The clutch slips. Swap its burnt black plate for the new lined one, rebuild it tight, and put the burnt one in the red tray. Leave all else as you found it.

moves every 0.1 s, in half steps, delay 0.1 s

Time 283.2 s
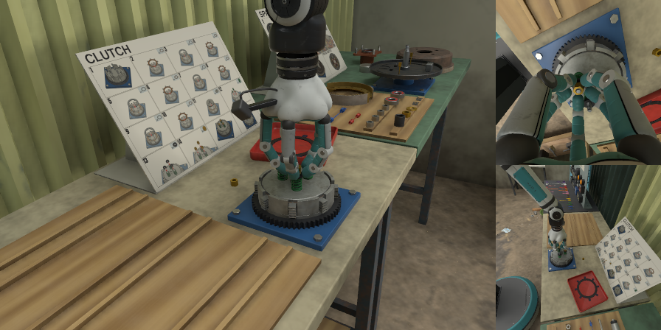C527 R516574392500600500527500596021t500482647i517495647m511515647r489515646l483494647e573433361

R502500501500394500500
R502500501500396500500
R502498501500396500500
R502498501500396500500
R502498501500394500500
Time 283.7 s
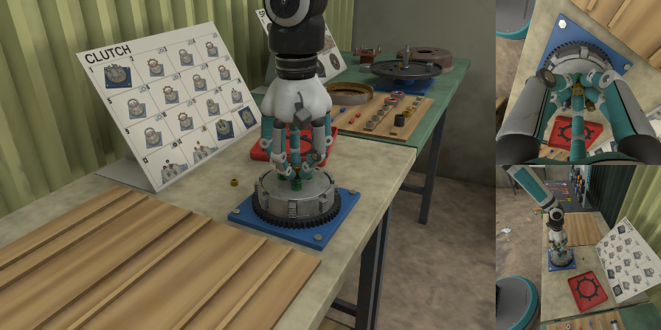C527 R516574392500600500436500577021t500481647i517495647m511515647r489515646l483494647e573433361

R502498501500394500500
R504498501500396500500
R504498501500396500500
R502498501500396500500
R502498501500396500500
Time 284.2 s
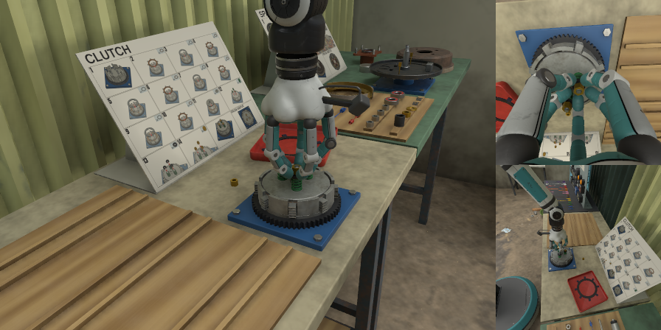C527 R516574393500600500400500491021t500481647i517495647m511515647r489515646l483494647e573433361

R503498499500394500500
R503498499500394500500
R502498501500396500500
R502498501499396502500
R504498501499394502500
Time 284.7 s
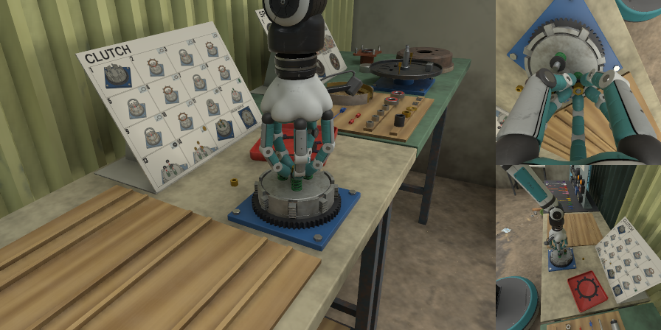C527 R515574392500600500451500413021t500481647i517495647m511515647r489515646l483494647e573433361

R504498501500394500500
R502498501502396501500
R502498501500396500500
R502498501500402500500
R502498501500438500500
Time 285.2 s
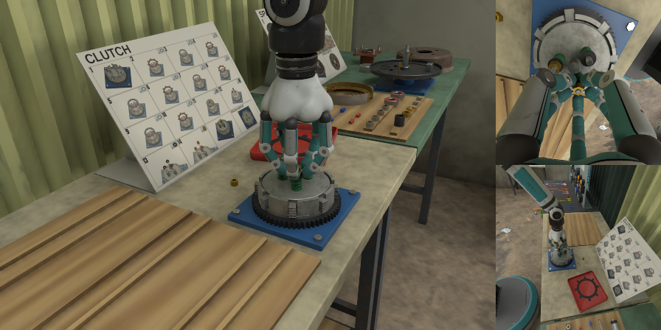C527 R516574392500600500544500410021t500481647i517495647m511515647r489515646l483494647e573433361

hold
hold
R502500501499500502500
hold
R504498501500500500500
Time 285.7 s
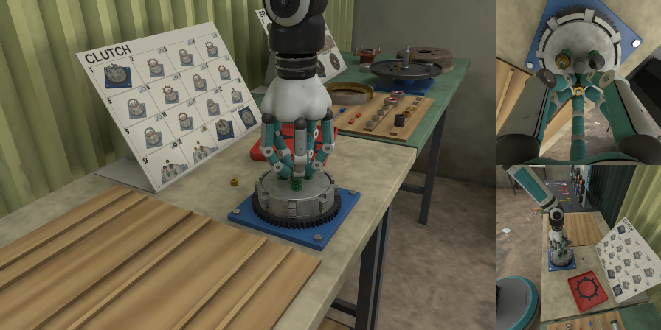C527 R515574392500600500559500420021t500481647i517495647m511515647r489515646l483494647e573433361

hold
hold
R503498499500502500500t500502500i498500500m499499500r501500500l502501500
R502498501500506500500t500505500i495501500m497496500r503497500l505502500
R502498501500510500500t500505500
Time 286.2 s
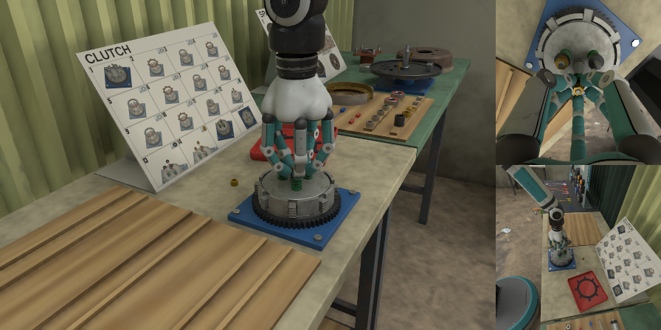C527 R516574392500600500559500419020t500482647i517495647m510514647r489515646l483495647e573433361

R502498501500518500500t500505500i495502500m497496500r502496500l505502500
R503498499500538500500t500505500i495502500m497496500r502496501l501500500
R503498499500560500500t500500499i499500499m500500499r501498500
R502500501500582500500t500506496i491503494m494493494r505494495l510502494
R502500501500598500500t500512492i484506489m489487489r509487489l518505489
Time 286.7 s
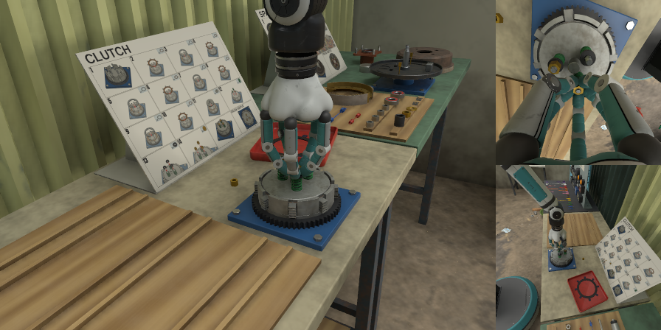C527 R516574392500600500526500404013t500486647i513495647m509511647r492512647l486496648e573433361

R502498501500606500500t500516491i479508486m486483486r512483486l523507485
R502498501499608502500r511483487l521507486
R502496501499610502500
R502496501500610500500i481508487
R502496501500608500500r510482487
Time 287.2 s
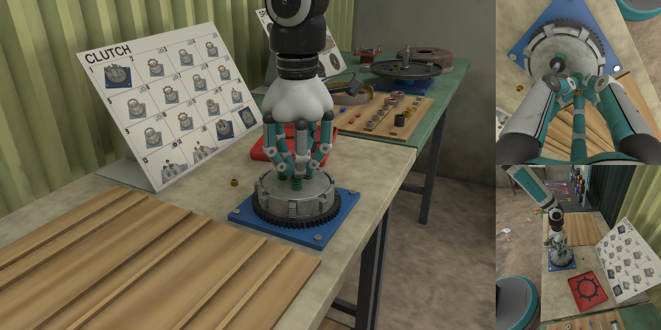C527 R516574392500600500434500424009t500488646i511496646m508509646r493512646l488496646e573433361

R502496501500608500500
R502496501500608500500
R502496501500608500500
R502498501500610500500
R502498501499610502500m486485487r509481487
